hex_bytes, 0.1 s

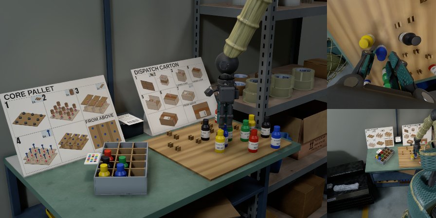R 235 557 1446, 1 100 0, -2 0 100, 36. Base. Camera 670, 0 33 94, 100 0 0

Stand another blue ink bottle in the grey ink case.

7FF801833800800800AE5800800800
